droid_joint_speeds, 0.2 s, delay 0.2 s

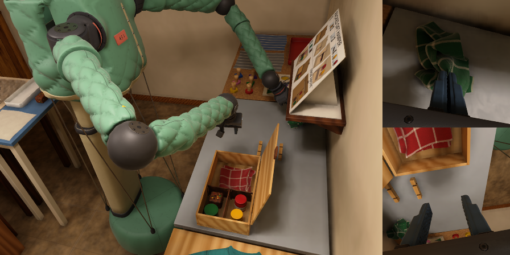R joints 85 47 -114 121 79 -48 -21, 598 -96 242, -3 37 -93, -100 -8 0, 45. L joints 66 48 -104 91 -155 43 -99, 859 310 85, 62 0 -78, 0 -100 0, 2. Torso joints 933. Base. Camera 801 -1072 1129, -27 71 -65, 96 28 -10

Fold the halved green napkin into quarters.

[0.00, 0.00, 0.00, 0.00, 0.00, 0.00, 0.00, 0.59, 0.15, 0.22, -0.06, 0.53, 0.45, 0.34, -0.17, 1.00, 0.000, 0.000, 0.000, 0.00]
